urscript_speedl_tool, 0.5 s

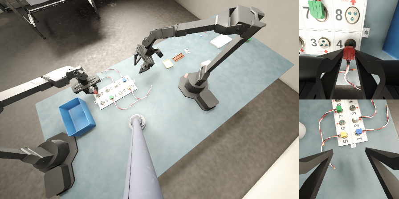R -69 495 398, -45 86 -23, -44 1 90, 66. L -353 583 283, 1 100 -1, -83 0 -55, 21. Camera 642, 0 93 36, 100 0 0

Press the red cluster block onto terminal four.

speedl(in_tool([0.000, 0.000, 0.000, 0.00, 0.00, 0.00]), a=5) # right
rq_move(0) # right
speedl(in_tool([0.004, 0.003, 0.008, -0.01, -0.01, -0.02]), a=5) # left
rq_move(211) # left
